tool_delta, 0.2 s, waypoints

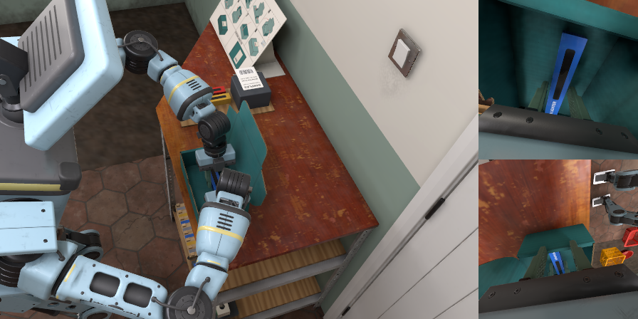R 30 1034 613, -9 96 25, -94 0 -33, 45. L 12 1090 742, 7 97 -24, 95 1 31, 38. Base. Camera 1120, 6 79 61, 100 -8 0

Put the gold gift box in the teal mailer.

R502500504499501501501 L502494463499500497500 B500500500
